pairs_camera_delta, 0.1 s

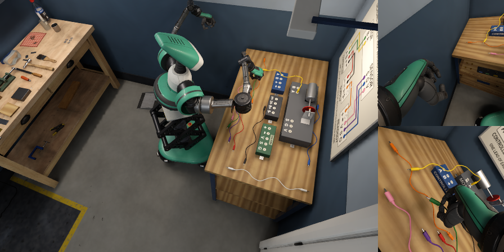R 470 -329 1597, 8 55 83, 99 -11 -3, 0, tips 18 45 105, 18 61 107, 7 45 63, -10 43 56, -22 42 51. L 154 -733 1709, 22 74 64, -91 39 -14, 9, tips 17 -30 106, 18 -64 108, 6 -43 74, -10 -40 66, -22 -39 60. Base. Camera 1347, -11 -49 -86

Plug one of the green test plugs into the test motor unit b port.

R: position x=+26 y=+5 z=-17 rotation rx=-8.7 ry=-0.9 rz=-4.7 thumb thumb_x=+1 thumb_y=+9 thumb_z=-5 index index_x=+2 index_y=-9 index_z=-4 middle middle_x=+0 middle_y=+0 middle_z=+0 ring ring_x=+0 ring_y=+0 ring_z=+0 little little_x=+0 little_y=+0 little_z=+0 | L: position x=+0 y=+0 z=+0 grip=+1 thumb thumb_x=+0 thumb_y=+0 thumb_z=+0 index index_x=+0 index_y=+0 index_z=+0 middle middle_x=+0 middle_y=+0 middle_z=+1 ring ring_x=+0 ring_y=+0 ring_z=+0 little little_x=+1 little_y=+0 little_z=+0 | base forward=+0 left=+0 turn_left=+0.0
